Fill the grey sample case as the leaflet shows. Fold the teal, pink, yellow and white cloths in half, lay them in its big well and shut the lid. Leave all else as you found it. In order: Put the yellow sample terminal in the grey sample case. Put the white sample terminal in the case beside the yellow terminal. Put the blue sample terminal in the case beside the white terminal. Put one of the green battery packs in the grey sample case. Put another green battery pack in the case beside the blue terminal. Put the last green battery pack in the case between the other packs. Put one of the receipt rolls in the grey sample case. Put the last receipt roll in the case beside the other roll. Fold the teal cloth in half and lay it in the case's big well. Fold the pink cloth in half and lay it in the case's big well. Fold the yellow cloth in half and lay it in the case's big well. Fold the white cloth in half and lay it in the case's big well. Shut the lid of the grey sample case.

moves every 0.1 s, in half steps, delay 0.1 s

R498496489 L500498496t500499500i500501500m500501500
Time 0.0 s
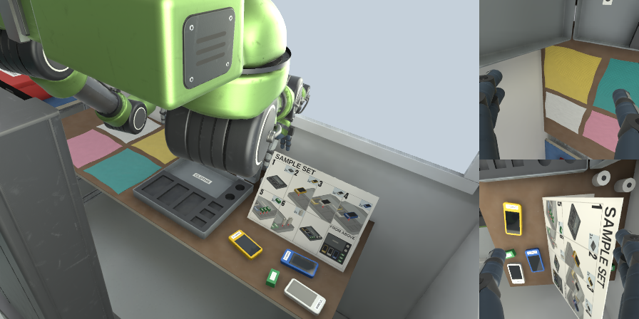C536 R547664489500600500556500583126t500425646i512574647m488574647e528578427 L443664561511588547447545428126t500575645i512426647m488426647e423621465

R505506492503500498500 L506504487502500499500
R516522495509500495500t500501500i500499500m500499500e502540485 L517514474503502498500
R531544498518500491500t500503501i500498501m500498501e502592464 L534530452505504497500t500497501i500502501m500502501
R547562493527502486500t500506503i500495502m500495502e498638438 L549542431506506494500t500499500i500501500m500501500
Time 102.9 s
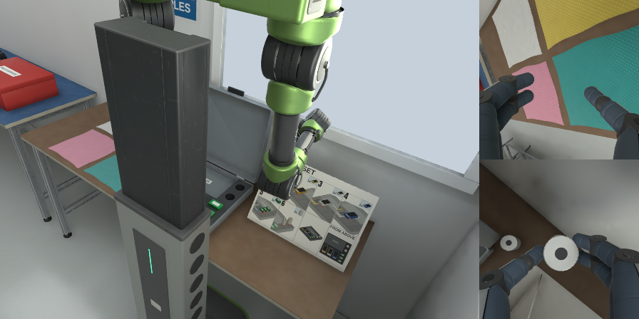C536 R572687529514586549596475516032t500476644i512524646m488526646e540645430 L396698560474581553539559429061t500539646i512462647m488462647e448645469

R493436476509500492500
R492430475511498491500
R489428474511498491500
R487430475511500496500
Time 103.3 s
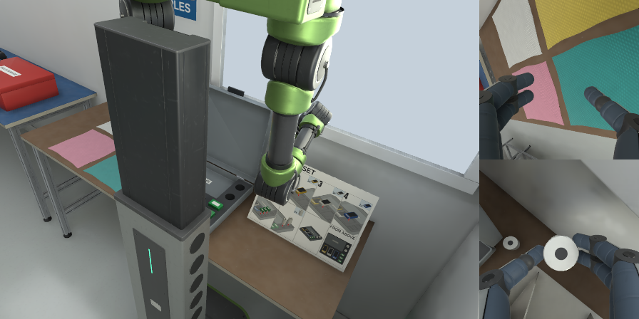C536 R571676525518582554594470514032t500476644i512524646m488526646e537646426 L396698560474581553539559429061t500539646i512462647m488462647e448645469

R486434476513504499500t500512497
R475432466517508501500
R459426452521512504500
R438434437516514504500
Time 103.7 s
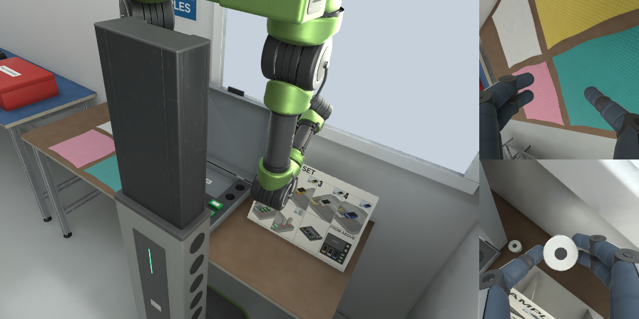C536 R568664521521577560594468509032t500475645i512524646m488525646e534646420 L396698560474581553539559429061t500539646i512462647m488462647e448645469

R419448432509514506500
R406478438499516510500i500491498m500489497
R399504449493516516500
R397530462490518518500
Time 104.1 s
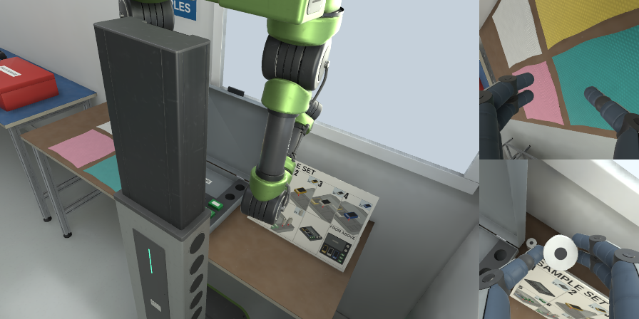C536 R554656510523576561596472499032t500475645i512524646m488525646e527645406 L396698560474581553539559429061t500539646i512462647m488462647e448645469

R397546473490516518500t500511497i500491497
R400560486488516519500
R407570498488516519500m500490497
R420580515488516519500
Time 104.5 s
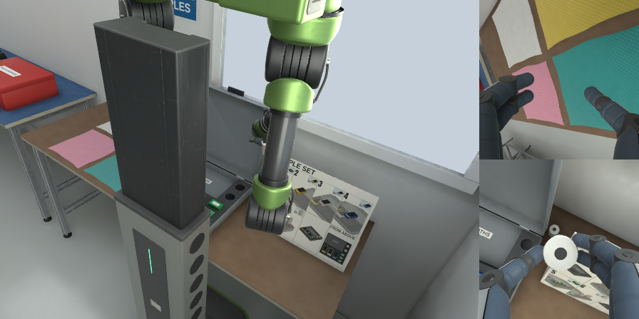C536 R537665506521582553598482490032t500475645i512524646m488525646e528643394 L396698560474581553539559429061t500539646i512462647m488462647e448645469

R434590530487516517500
R449596543488514514500
R456600547487512513500
R465604547487510510500
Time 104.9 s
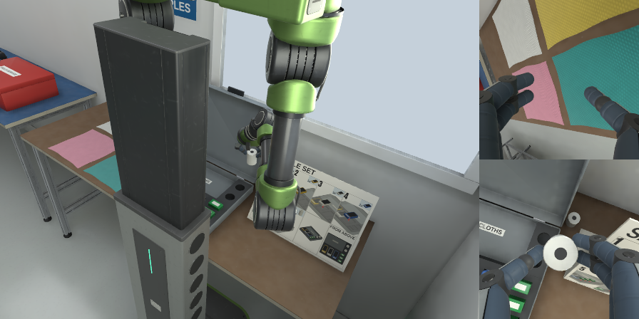C536 R526680511518588545598490482032t500475645i512524646m488525646e533644397 L396698560474581553539559429061t500539646i512462647m488462647e448646469

R471608541487510510500
R478612534489510509500
R484612528492508510500
R491604520494506506500
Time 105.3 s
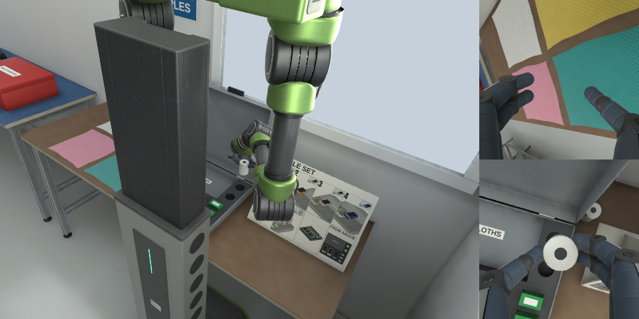C536 R520700518515592537597493476032t500475645i512524646m488525646e534646406 L396698560474581553539559429061t500539646i512462647m488462647e448645469

R496594512
R499574505
R501556502
R500530500
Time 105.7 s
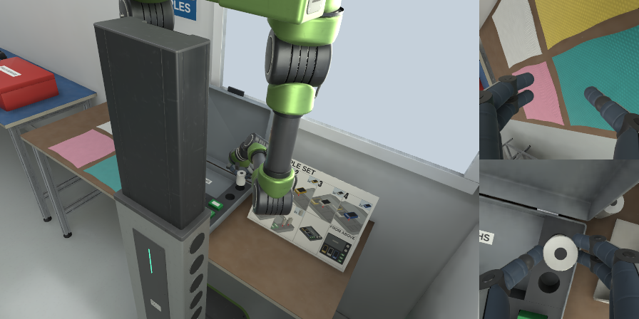C536 R520715521514593534597495474032t500475645i512524646m488525646e533646412 L396698560474581553539559429061t500539646i512462647m488462647e448646469

R501514497
hold
hold
hold
R500502500497500502500
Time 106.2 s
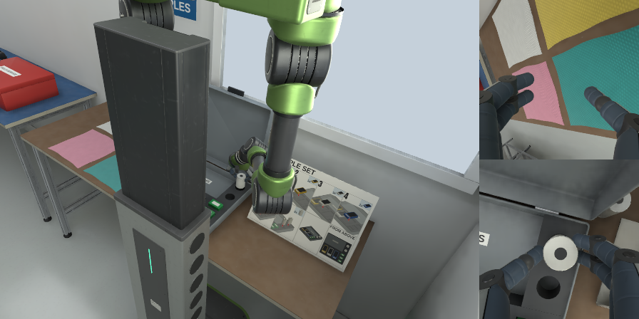C536 R520718521514593535597495475032t500475645i512524646m488525646e533646413 L396698560474581553539559429061t500539646i512462647m488462647e448645469

R501506502495500503500
R501512502495500503500
R501518502
R500522500
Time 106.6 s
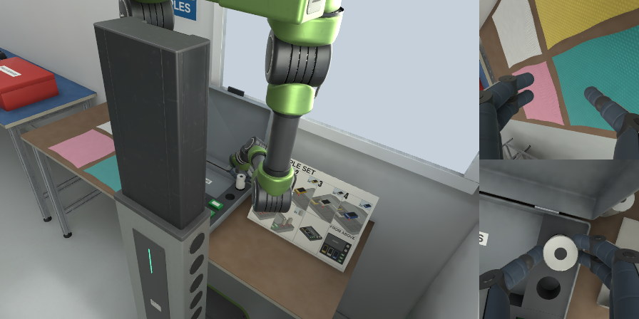C536 R520720521513594532597496475032t500475645i512524646m488525646e533646415 L396698560474581553539559429061t500539646i512462647m488462647e448645469

R501524497
R500526496
R500526496
R499524498
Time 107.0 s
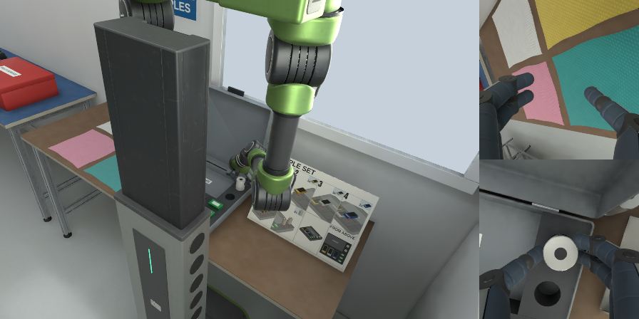C536 R520724521513594532597495475032t500475645i512524646m488525646e533646416 L396698560474581553539559429061t500539646i512462647m488462647e448645469

R499522498
R499518498
R501514497
hold
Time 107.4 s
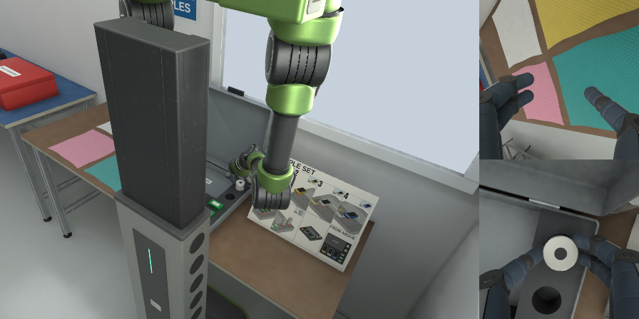C536 R520728521513594532597496475032t500475645i512524646m488525646e533646418 L396698560474581553539559429061t500539646i512462647m488462647e448645469

hold
hold
Rt500509498i500493499m500492498
Rt500503499i500498499m500497499
Rt500499500i500501500m500501500
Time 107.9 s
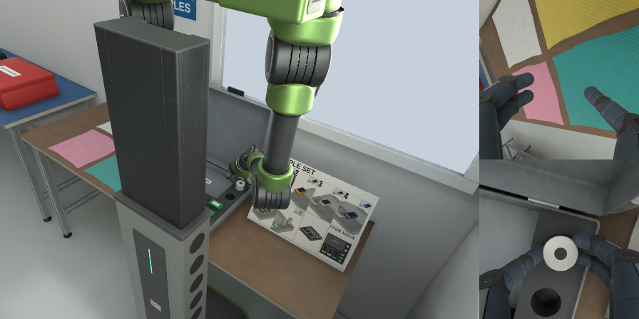C536 R520729521513594532597496475033t500475645i512524646m488525646e533646418 L396698560474581553539559429061t500539646i512462647m488462647e448645469

Rt500498500i500502500m500502500
Rt500497500i500503500m500503500
Rt500496500i500504500m500504500
Rt500495500i500505500m500504500
